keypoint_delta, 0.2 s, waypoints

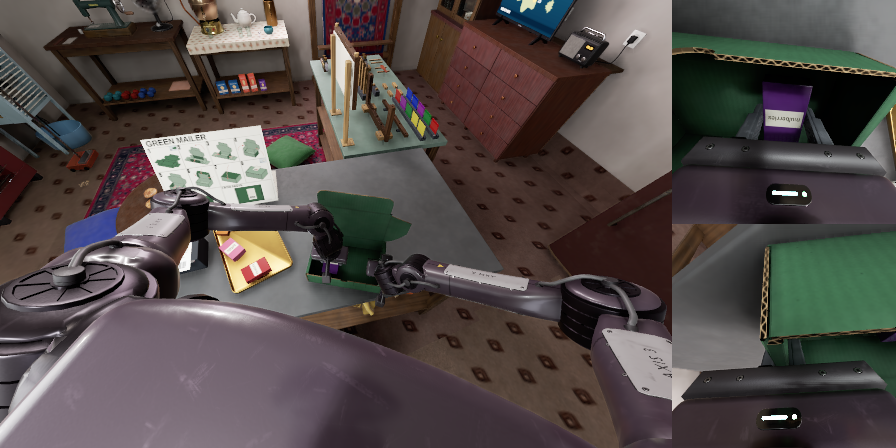R 160 728 322, 10 82 56, -99 0 17, 9. L -16 734 335, 3 98 18, -99 0 16, 54. Base. Head 20 56. Camera 1538, 0 83 56, 100 0 0

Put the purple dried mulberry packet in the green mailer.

R500502499491497505509497502 L500500501484501501516500496 B500500500 E499500
